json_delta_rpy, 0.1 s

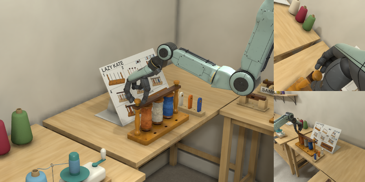R 571 250 200, 0 -1 -100, 83 55 0, 34, tips 19 30 149, 31 82 150, 8 83 150, -13 48 80. Base. Camera -879 1332 1013, 74 -55 -39, -59 -80 1

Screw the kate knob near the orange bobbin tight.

{"arm": {"position": {"x": -0.3, "y": 0.5, "z": -0.1}, "rotation": {"roll": 0.0, "pitch": 0.3, "yaw": 6.1}}}
